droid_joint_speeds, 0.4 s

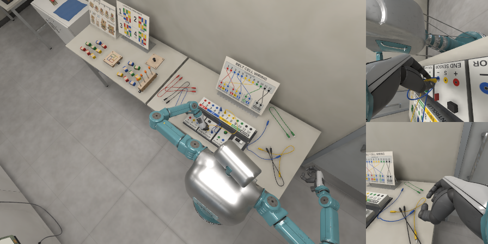R joints 70 111 -72 131 126 -27 18, 380 -321 1059, 6 71 -70, 100 -8 0, 9, tips 17 30 106, 18 64 108, 6 44 74. L joints 71 94 -85 116 132 -66 -139, 314 328 920, 36 -34 -87, 67 74 -2, 0, tips 16 -36 124, 16 -58 125, 6 -45 63. Torso joints 298. Base. Camera -132 -48 2387, 23 34 -91, 63 -77 -13

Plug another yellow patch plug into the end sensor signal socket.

[0.00, 0.00, 0.00, 0.00, 0.00, 0.00, 0.00, 0.91, 0.000, 0.000, 0.000, 0.000, 0.000, 0.000, 0.000, 0.000, 0.000, -0.03, -0.02, -0.03, -0.05, 0.01, 0.01, -0.13, 1.00, 0.000, 0.000, 0.000, 0.000, 0.000, 0.000, 0.000, 0.000, 0.000, 0.000, 0.000, 0.000, 0.000]
